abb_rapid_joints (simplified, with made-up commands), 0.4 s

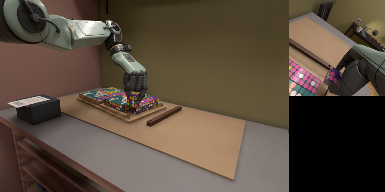R joints 8 17 79 -37 -106 102, 538 -186 108, 0 -1 -100, -45 -89 1, 21, tips 20 28 148, 20 82 150, 8 54 76, -14 51 68. Torso joints 820. Base. Camera -70 -377 296, 93 23 -28, 25 -97 4
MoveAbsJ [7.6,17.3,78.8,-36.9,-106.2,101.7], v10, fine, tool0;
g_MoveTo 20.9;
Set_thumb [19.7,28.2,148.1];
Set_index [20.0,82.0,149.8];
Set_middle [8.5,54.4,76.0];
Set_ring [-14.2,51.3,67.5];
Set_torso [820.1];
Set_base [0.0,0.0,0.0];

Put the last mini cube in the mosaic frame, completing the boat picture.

MoveAbsJ [7.4,17.4,78.2,-36.3,-105.8,102.2], v20, fine, tool0;
g_MoveTo 5.9;
Set_thumb [20.5,39.9,145.9];
Set_index [21.4,70.0,147.0];
Set_middle [8.5,54.5,76.0];
